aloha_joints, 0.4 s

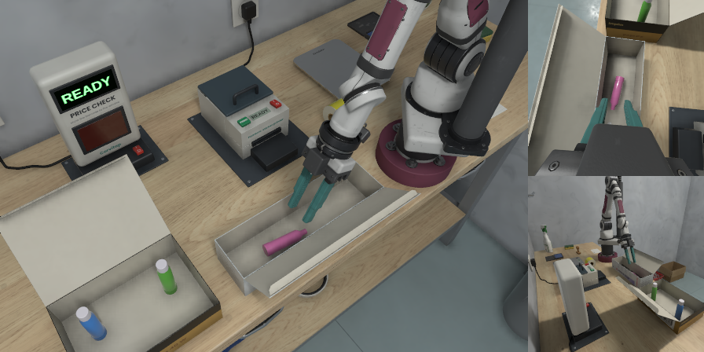R joints -46 15 143 2 -4 1, 237 244 102, 30 30 -91, 72 -70 0, 30. Camera 235 715 791, 9 -61 -79, -99 -15 0
[-0.801, 0.264, 2.503, 0.027, -0.072, 0.011, 0.37]

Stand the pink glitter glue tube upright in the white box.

[-0.802, 0.456, 2.489, 0.074, -0.279, 0.069, 0.43]
